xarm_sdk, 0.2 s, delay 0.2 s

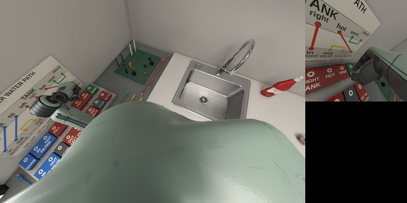R 530 333 1067, 19 -1 -98, 98 -6 19, 1, tips 20 41 148, 22 68 150, 8 54 76, -13 51 67. Base. Camera 88 -21 1641, 38 -14 -91, -34 -94 0
arm.set_servo_cartesian([530.2, 332.8, 1067.4, 168.8, -0.1, 86.5])
arm.set_gripper_position(8)
arm.move_thumb(19.7, 40.9, 148.5)
arm.move_index(21.8, 67.9, 150.0)
arm.move_middle(7.9, 54.1, 76.2)
arm.move_ring(-13.4, 51.3, 67.0)
base.move(0.0, 0.0, 0.0)

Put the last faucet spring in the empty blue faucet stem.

arm.set_servo_cartesian([528.6, 333.7, 1068.0, 168.9, -0.1, 86.5])
arm.set_gripper_position(0)
arm.move_thumb(20.6, 48.3, 146.5)
arm.move_index(22.5, 61.6, 147.7)
arm.move_middle(7.9, 54.1, 76.1)
arm.move_ring(-13.4, 50.5, 67.5)
base.move(-0.3, 0.0, 3.4)
